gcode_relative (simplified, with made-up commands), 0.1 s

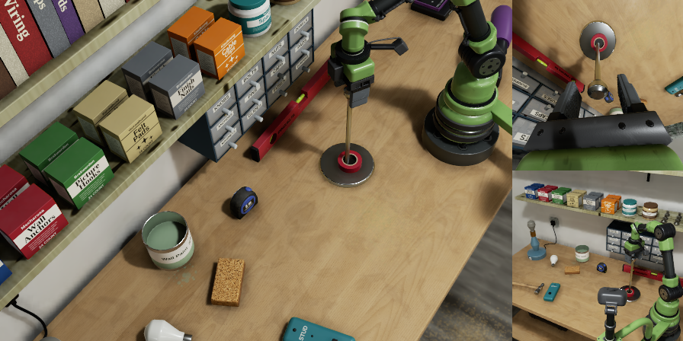R 277 -95 266, 0 0 -100, 17 98 0, 60. Camera 857 602 1179, -26 -55 -79, -84 53 -9

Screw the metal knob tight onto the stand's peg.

G91 G1 X-2.3 Y6.0 Z9.8
